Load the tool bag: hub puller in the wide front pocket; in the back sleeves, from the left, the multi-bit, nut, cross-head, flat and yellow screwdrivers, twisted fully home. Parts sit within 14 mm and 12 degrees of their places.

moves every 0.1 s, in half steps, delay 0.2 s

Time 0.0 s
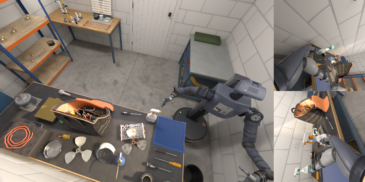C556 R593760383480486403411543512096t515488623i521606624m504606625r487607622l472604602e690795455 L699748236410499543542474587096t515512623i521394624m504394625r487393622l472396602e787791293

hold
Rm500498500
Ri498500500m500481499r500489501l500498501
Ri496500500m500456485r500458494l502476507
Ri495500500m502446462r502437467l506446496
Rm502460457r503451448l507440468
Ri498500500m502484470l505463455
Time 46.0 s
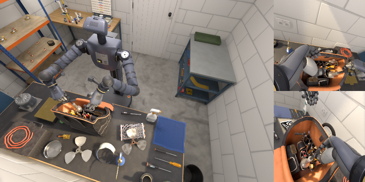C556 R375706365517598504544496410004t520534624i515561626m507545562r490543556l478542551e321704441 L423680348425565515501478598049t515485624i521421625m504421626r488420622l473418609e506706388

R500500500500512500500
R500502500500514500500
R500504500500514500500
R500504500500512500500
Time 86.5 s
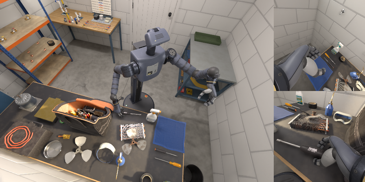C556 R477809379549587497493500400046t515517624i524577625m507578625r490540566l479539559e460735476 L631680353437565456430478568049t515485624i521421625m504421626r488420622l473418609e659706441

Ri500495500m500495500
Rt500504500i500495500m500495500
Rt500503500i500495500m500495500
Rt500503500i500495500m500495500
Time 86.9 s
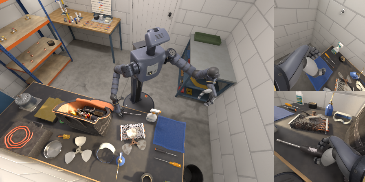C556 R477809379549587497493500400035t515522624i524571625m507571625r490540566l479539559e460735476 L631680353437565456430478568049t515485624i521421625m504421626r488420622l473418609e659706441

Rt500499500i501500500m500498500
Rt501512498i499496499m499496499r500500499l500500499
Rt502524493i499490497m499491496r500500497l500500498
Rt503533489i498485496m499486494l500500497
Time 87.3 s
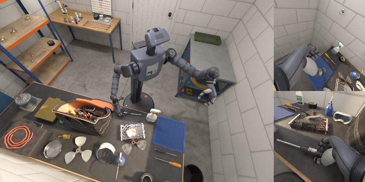C556 R477809379549587497493500400031t515522624i524569625m506569625r490540566l479539559e460735476 L631680353437565456430478568049t515485624i521421625m504421626r488420622l473418609e659706441

Rt503530489i498484495m500485494r500500497
Rt503530489i498483495m500484494r500500497l501501497
Rr500500497
Rr500500497l501501498
Rr500501497l500500498
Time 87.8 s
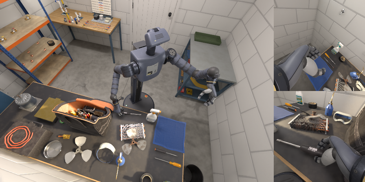C556 R477809379549587497493500400028t515526624i524568625m507568625r490540561l479540555e460735476 L631680353437565456430478568049t515485624i521421625m504421626r488420622l473418609e659706441

R500494500
R500468498502498502500r500501498l500501498
R504436496504492502500
R513406489508482505500e464482495
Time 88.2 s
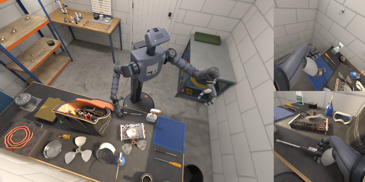C556 R477808378549587497493500400028t515526624i524568625m507568625r490540558l479540553e460734477 L631680353437565456430478568049t515485624i521421625m504421626r488420622l473418609e659706441

R522388480511470507500r500501499l500501499e442486473
R531384471515460509500e409490436
R535386465517450512500e387494394
R534392461515444511500r499501499
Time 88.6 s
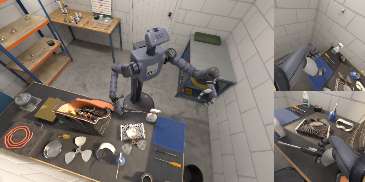C556 R481787376544589511510507401028t515526624i524568625m507568625r490541557l478542551e447731470 L631680353437564456430478568049t515485624i521421625m504421626r488420622l473418609e659706441

R530394458511442511500
R515392461501442510500
R495386465491448507500
R470388475478460500500
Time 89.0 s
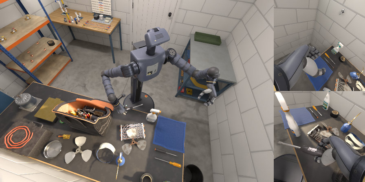C556 R487763368526590534548518414028t515526624i524568625m507568625r490542556l478542551e425727439 L631680353438565456430478568049t515485624i521421625m504421626r488420622l473418609e659706441

R445392483466472493500
R428400492461484491500
R418406495457492490500
R412410496455496492500
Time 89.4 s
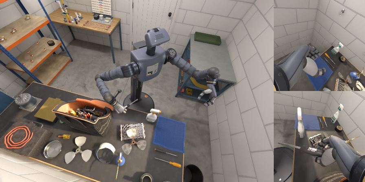C556 R478739363517596521570503429028t515526624i524568625m507568625r490542556l478542551e422724436 L631680353437565456430478568049t515485624i521421625m504421626r488420622l473418609e659706441

R412414496454500496500
R412416494456502500500
R412416492457502504500
R413414490459502510500
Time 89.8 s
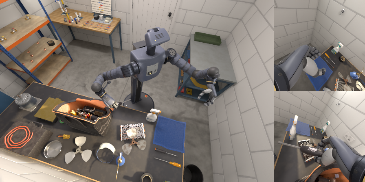C556 R460720361521597488572476434028t515526624i524568625m507568625r490542556l478542551e427729440 L631680353437565456430478568049t515485624i521421625m504421626r488420622l473418609e659706441

R415414489460502519500
R419412485462504525500
R421412481461504531500
R424414477463504537500
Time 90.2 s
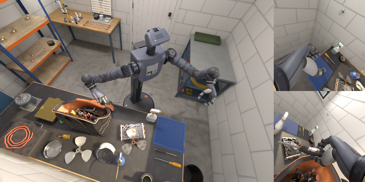C556 R441700358511590458575465443028t515526624i524568625m507568625r490542556l478542551e424726434 L631680353437565456430478568049t515485624i521421625m504421626r488420622l473418609e659706441

R424418475464504543500
R426428471466506547500
R429446466465508551500
R433486460469508552500
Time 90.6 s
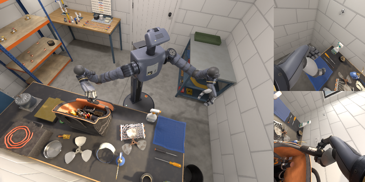C556 R423681352485574435582473450028t515526624i524568625m507568625r490542556l478542551e418719425 L631680353437565456430478568049t515485624i521421625m504421626r488420622l473418609e659706441

R439526459474508546500
R461552468483504531500e528546525
R484558481491502515500
R497538492m499483493r500501500
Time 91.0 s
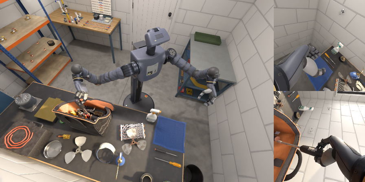C556 R409680343459549423586492450028t515526624i524568625m507568625r490542556l478542551e421724426 L631680353437565456430478568049t515485624i521421625m504421626r488420622l473418609e659706441

hold
hold
hold
R502516502494500501500
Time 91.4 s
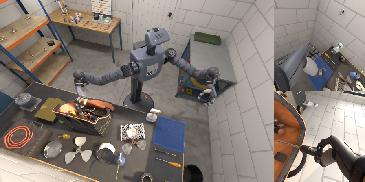C556 R407686341457546422586494449028t515525624i524568625m507568625r490543556l478542551e424728428 L631680353437565456430478568049t515485624i521421625m504421626r488420622l473418609e659706441

R506534505488498505500
R506544503
R504546498496500502500
R502550496
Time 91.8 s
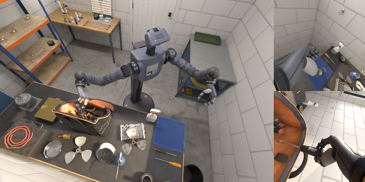C556 R408691341457541420586493450028t515525624i524568625m507568625r490543556l478542551e429734430 L631680353437565456430478568049t515485624i521421625m504421626r488420622l473418609e659706441

R500550496
R500550498
R500550496502498498500
R501550494
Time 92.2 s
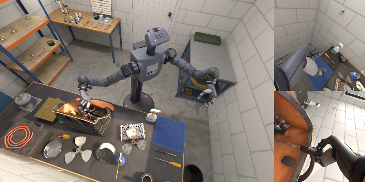C556 R408702340456540419586493450028t515525624i524568625m507568625r490543556l478542551e436741433 L631680353437565456430478568049t515485624i521421625m504421626r488420622l473418609e659706441

R499548492502500500500
R499548490504500500500
R499548490506500499500
R497548490504500498500
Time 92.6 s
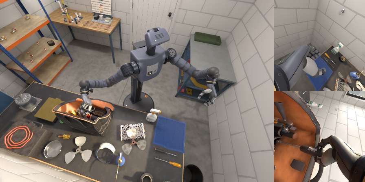C556 R408713339457541420587494450028t515525624i524568625m507568625r490543556l478542551e441744435 L631680353437565456430478568049t515485624i521421625m504421626r488420622l473418609e659706441

R497548488504498498500
R497548488506494497500
R495546488506490497500
R493546487506488499500
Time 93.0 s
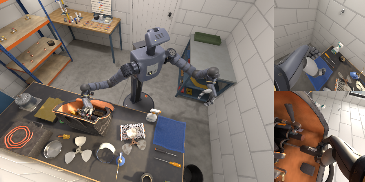C556 R408724336459545421587494451028t515525624i524568625m507568625r490543556l478542551e443746435 L631680353437565456430478568049t515485624i521421625m504421626r488420622l473418609e659706441

R491544489506484499500
R493534491504480498500
R494526495504476500500
R494522497502474500500
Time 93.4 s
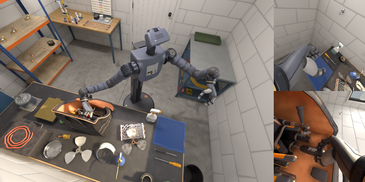C556 R406734333468549419592495461028t515525624i524568625m507568625r490543556l478542551e441745433 L631680353437565456430478568049t515485624i521421625m504421626r488420622l473418609e659706441

R494520499502474500500
R494518497502476500500
R496520498502476500500
R496524498502474500500
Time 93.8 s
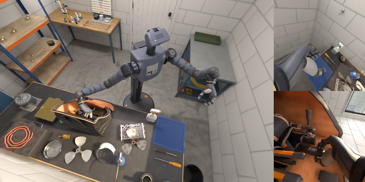C556 R405739332484551415598496479028t515525624i524568625m507568625r490543556l478542551e436741429 L631680353437565456430478568049t515485624i521421625m504421626r488420622l473418609e659706441

R494526497502474502500
R494528497502476502500
R496528498502478500500
R498516498500486500500
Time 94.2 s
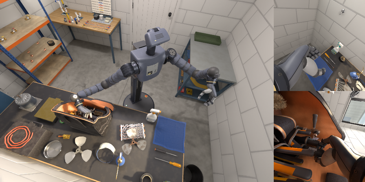C556 R405745331500551414600497498028t515525624i524568625m507568625r490543556l478542551e431737424 L631680353437565456430478568049t515485624i521421625m504421626r488420622l473418609e659706441

R500506498t503523493i498487497m499487495
Rt501508498i499496499m499495498
Rt500499500i500501500m500501500
Rt500498500i500502500m500502500
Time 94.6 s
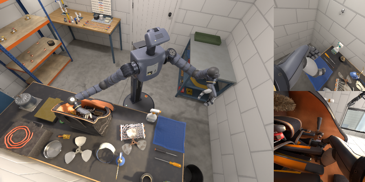C556 R405749331507552415600497507028t516525624i524568625m507568625r490543556l478542551e430736422 L631680353437565456430478568049t515485624i521421625m504421626r488420622l473418609e659706441

Rt500498500i500503500m500503500
Rt500497500i500503500m500503500
hold
Rr500499502l500499501
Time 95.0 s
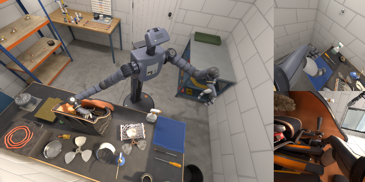C556 R405748331507552415600497506034t516522624i524571625m507571626r490543556l478542551e430736422 L631680353437565456430478568049t515485624i521421625m504421626r488420622l473418609e659706441

Rr500500504l500500503
Rr500499503l500499504
R498500500i499500500r500498506l501497504
Rr500498505l501498505
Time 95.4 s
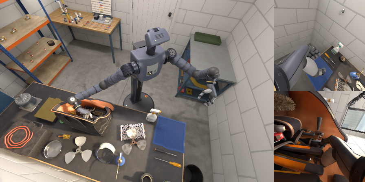C556 R405748331507552415600497506038t515520624i524573626m507573626r490542559l478541554e430736422 L631680353437565456430478568049t515485624i521421625m504421626r488420622l473418609e659706441

Rm499500500r500499505
Rr500500502
Rt500501500r500500502l500500501
R500496504
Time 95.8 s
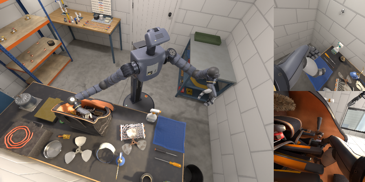C556 R405748331507552415600497506038t515520624i523573626m506573626r490540565l479539559e430736422 L631680353437565456430478568049t515485624i521421625m504421626r488420622l473418609e659706441

R494474522500502500500
R484448543500504498500
R476428564502508496500
R471418582503514494500
R464420593501522492500
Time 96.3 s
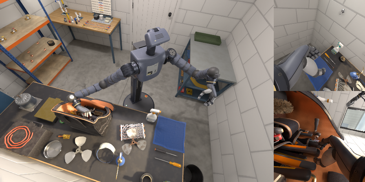C556 R402741337506552415600496504037t516521624i523573626m506573626r490540566l478539559e429734427 L631680353437565456430478568049t515485624i521421625m504421626r488420622l473418609e659706441

R459428599501530488500t499495500i500504500m500504500
R459436603503540486500t499493500i500506500m500506500
R457440601501548486500
R460440591499556486500t500497500
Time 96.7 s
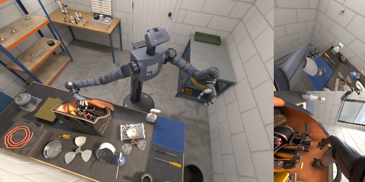C556 R394724358493553416598489485042t515518624i523575626m506575626r490540566l478539559e430733440 L631680353437565456430478568049t515485624i521421625m504421626r488420622l473418609e659706441

R463434575499562488500e527500563
R474416550497564492500
R484398523494564497500
R492386495494562501500
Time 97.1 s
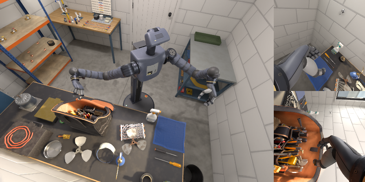C556 R384710377463555426581480445050t515514624i523579626m506579626r490540566l478539559e435732453 L631680353437565456430478568049t515485624i521421625m504421626r488420622l473418609e659706441

R498382474492560503500
R500388458488560503500e461458489
R498404454486558503500e454470450
R493440461484548499500e467490445
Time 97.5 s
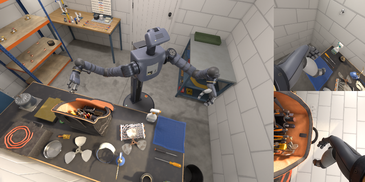C556 R381685376432552448548477415050t515514624i523579626m506579626r490540566l478539559e430724455 L631680353437565456430478568049t515485624i521421625m504421626r488420622l473418609e659706441

R488478475484536495500e485502463
R491496489490520497500
hold
hold
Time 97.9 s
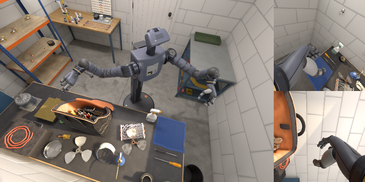C556 R379674369419548467518467407050t515514624i523579626m506579626r490540566l478539559e425723447 L631681353437565456430478568049t515485624i521421625m504421626r488420622l473418609e659706441

hold
hold
hold
hold
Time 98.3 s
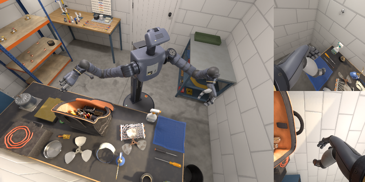C556 R379673370419548467517466407050t515514624i523579626m506579626r490540566l478539559e425723447 L631680353437565456430478568049t515485624i521421625m504421626r488420622l473418609e659706441

R500502500
hold
hold
hold
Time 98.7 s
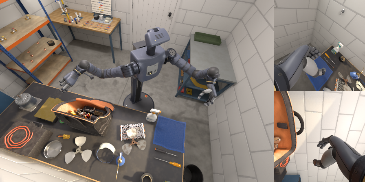C556 R379674369419548467517466407050t515514624i523579626m506579626r490540566l478539559e425723447 L631680353437565456430478568049t515485624i521421625m504421626r488420622l473418609e659706441

B500500503
B500500510
B500500522
R502498498 L502500502 B500500534
L504500502 B500500544
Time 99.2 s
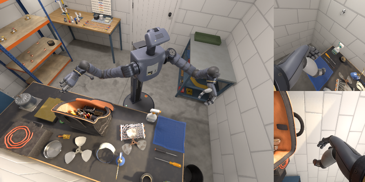C556 R382674365420548465520466408050t515514624i523579626m506579626r490540566l478539559e426723444 L634680356439565454428478566049t515485624i521421625m504421626r488420622l473418609e660706445

B500500553
R502500500 B500500561
L502500502 B500500567
R502500500 B500500572
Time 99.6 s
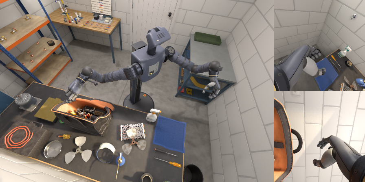C556 R400674342426548453534466412050t515514624i523579626m506579626r490540566l478539559e430723427 L651680373447565445419478554049t515485624i521421625m504421626r488420622l473418609e661706465

B500500576
B500500578
R500498500 B500500578
B500500576
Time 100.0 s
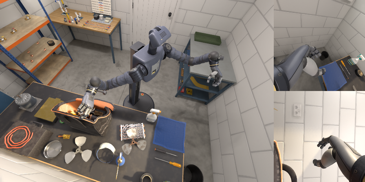C556 R432674316439548437553466422050t515514624i523579626m506579626r490540566l478539559e441723405 L668680403460565435408478534049t515485624i521421625m504421626r488420622l473418609e658706495

R500500500 B500500573
B500500568
B500500561
R498500500 B500500553
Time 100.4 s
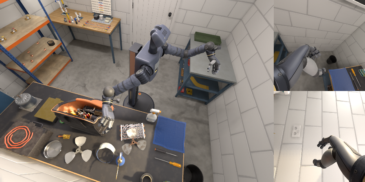C556 R467674297454548425569466436050t515514624i523579626m506579626r490540566l478539559e457723386 L679680435476565427403478513049t515485624i521421625m504421626r488420622l473418609e648706522

B500500544
R496500500 L498500498 B500500534
B500500522
B500500511
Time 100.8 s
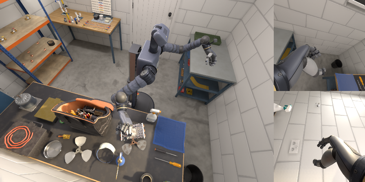C556 R491674290465548420577466446050t515514624i523579626m506579626r490540566l478539559e469723377 L682680456486564425402478499049t515485624i521421625m504421626r488420622l473418609e639706538

R496502500 L498498496 B498500503
B494500500
B487500499
L496498502 B481500499
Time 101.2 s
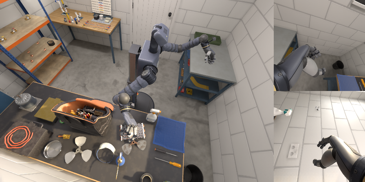C556 R494674289467548419579467448050t515514624i523579626m506579626r490540566l478539559e469723376 L681681458488565425402478497049t515485624i521421625m504421626r488420622l473418609e637706540

R494498503 B474500499
B468500500
B463500500
B458500500
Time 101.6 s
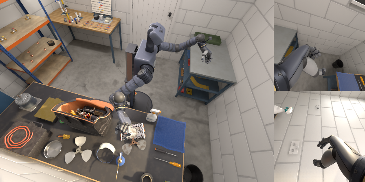C556 R483674292467548419578467448050t515514624i523579626m506579626r490540566l478539559e459723379 L670681461488565425402478497049t515485624i521421625m504421626r488420622l473418609e627706542

B452500499
B448500499
B444500500
B440500500
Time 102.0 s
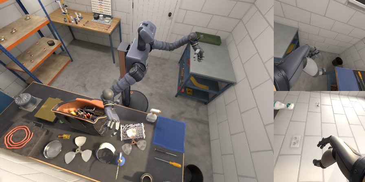C556 R463674297466548419578467448050t515514624i523579626m506579626r490540566l478539559e439723384 L651681466487565425402478497049t515485624i521421625m504421626r488420622l473418609e607706547

B436500500
B433500499
B431500499
B429500499
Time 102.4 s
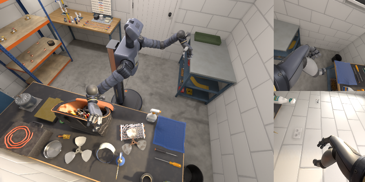C556 R436674305466548419578467448050t515514624i523579626m506579626r490540566l478539559e412723392 L624680473487565425402478498049t515485624i521421625m504421626r488420622l473418609e580706555

B428500500
B428500500
B428500499
B428500499
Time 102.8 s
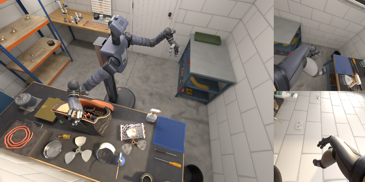C556 R405674313466548419578466448050t515514624i523579626m506579626r490540566l478539559e382723400 L593680481487565425402478498049t515485624i521421625m504421626r488420622l473418609e550706563

B429500499
B431500500
B433500500
B435500499
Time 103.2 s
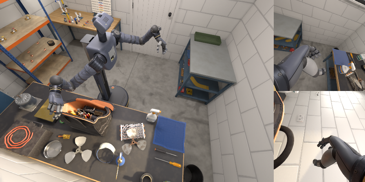C556 R374674321466548419578466447050t515514624i523579626m506579626r490540566l478539559e352723408 L563680489487565425402478498049t515485624i521421625m504421626r488420622l473418609e520706571

B439500499
B443500499
B447500500
B451500500
